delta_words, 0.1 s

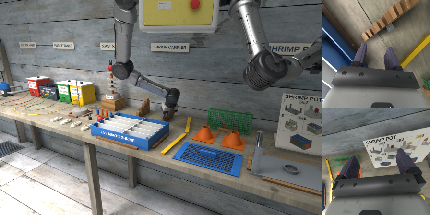R 685 124 893, 37 61 70, 88 1 -47, 94. L 41 445 1180, -17 86 48, 94 0 33, 46. Base. Camera 532, 0 32 95, 100 0 0

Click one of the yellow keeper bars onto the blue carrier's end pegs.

R tipaway 0 L right 60 down 8 away 8 cw 13
